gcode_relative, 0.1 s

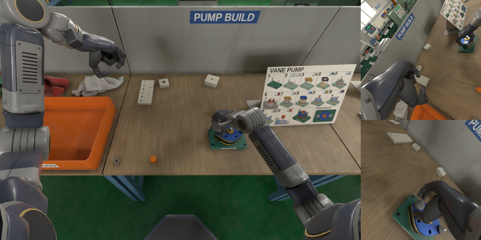R 514 -172 99, 0 2 -100, 97 26 1, 40, tips 15 19 124, 23 74 125, 6 74 125, -10 40 66, -21 39 59. L 543 217 382, 0 0 -100, -77 64 -1, 17, tips 17 -24 107, 17 -70 108, 6 -44 75, -10 -40 66, -21 -39 59. Base. Head 0 53. Camera 108 0 706, 60 0 -80, 0 -100 0

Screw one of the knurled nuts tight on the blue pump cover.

T1 G91 G1 X-0.5 Y-2.0 Z-0.3 A-0.5 B0.0 C0.0 S31.7
T1 M100 (thumb) -0.1 2.9 0.0
T1 M100 (index) 0.0 -2.1 0.0
T1 M100 (middle) 0.0 -2.6 0.0
T2 G91 G1 X0.0 Y0.0 Z0.0 A0.0 B0.0 C0.0 S17.1
